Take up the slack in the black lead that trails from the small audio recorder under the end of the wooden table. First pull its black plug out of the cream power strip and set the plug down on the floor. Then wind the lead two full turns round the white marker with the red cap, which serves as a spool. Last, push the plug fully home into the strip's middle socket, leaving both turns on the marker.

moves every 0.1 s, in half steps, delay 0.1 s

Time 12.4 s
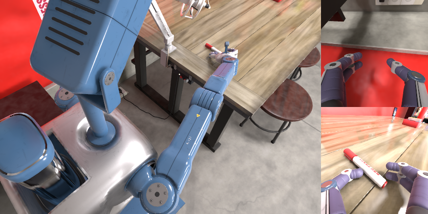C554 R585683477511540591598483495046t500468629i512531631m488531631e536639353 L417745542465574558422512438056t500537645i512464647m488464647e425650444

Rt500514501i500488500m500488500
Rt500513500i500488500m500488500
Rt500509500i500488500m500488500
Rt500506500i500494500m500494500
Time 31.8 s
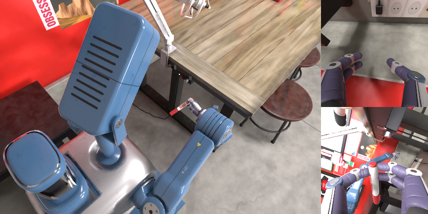C554 R538709411437490577523592531011t500484629i512512629m488512629e541645334 L418786541465574558422512438056t500537645i512464647m488464647e426691444

R498540499e514562508 L496536492e514564498
R497538498e512562507 L497534490e514560498
R498538496e512562507 L497534490e511562499
R498536499e512560507 L496534492e511560499
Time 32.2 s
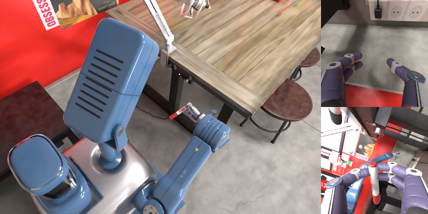C554 R538716411437490577523592531011t500484629i512512629m488512629e541652334 L418794541465574558422512438056t500537645i512464647m488464647e427698444

R498536499e511560509 L496534492e514562498
R498540499e511562509 L497536490e514564498
R498542499e513564510 L499538492e514564498
R498540499e511564509 L499538492e514564498
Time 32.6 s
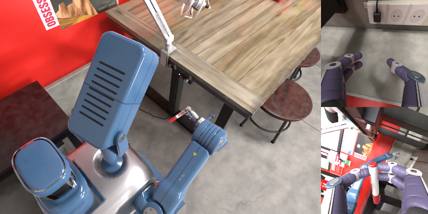C554 R538725411437490577523592531011t500484629i512512629m488512629e541661334 L417803541465574558422512438056t500537645i512464647m488464647e427707444

R498542499e511564509 L496540492e511566499
R498540499e511562509 L496536492e511562499
R498538499e511560509 L498534493e511560499
R498538499e511562509 L498536493e511562499
